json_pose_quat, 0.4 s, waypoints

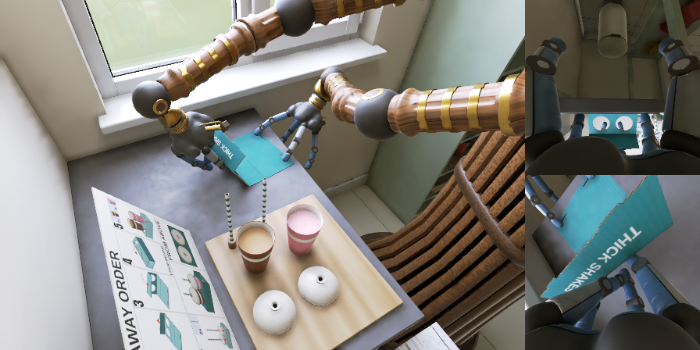R 725 -170 926, -40 -27 -88, 74 48 -48, 0, tips 0 27 161, 33 5 190, -1 36 190, -33 4 190. L 503 -317 813, 57 38 -73, -82 31 -48, 195, tips 0 110 179, 110 0 179, 1 -109 179, -108 1 180. Base. Camera 628 514 1585, -4 -67 -74, -100 5 1
{"right": {"position": [0.725, -0.170, 0.926], "rotation": [0.115, -0.460, -0.853, 0.217], "gripper": 0.000, "thumb": [0.000, 0.027, 0.161], "index": [0.033, 0.005, 0.190], "middle": [-0.001, 0.036, 0.190], "ring": [-0.033, 0.004, 0.190]}, "left": {"position": [0.503, -0.317, 0.813], "rotation": [0.366, -0.588, 0.721, -0.037], "gripper": 0.195, "thumb": [0.000, 0.110, 0.179], "index": [0.110, 0.000, 0.179], "middle": [0.001, -0.109, 0.179], "ring": [-0.108, 0.001, 0.180]}, "base": [0.000, 0.000, 0.000]}

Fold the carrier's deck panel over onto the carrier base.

{"right": {"position": [0.686, -0.196, 0.941], "rotation": [0.124, -0.459, -0.851, 0.225], "thumb": [0.000, 0.029, 0.159], "index": [0.032, 0.006, 0.189], "middle": [-0.001, 0.033, 0.190], "ring": [-0.032, 0.002, 0.190]}, "left": {"position": [0.503, -0.316, 0.803], "rotation": [0.341, -0.594, 0.728, -0.037], "gripper": 0.183, "middle": [-0.001, -0.089, 0.184], "ring": [-0.078, 0.001, 0.186]}}
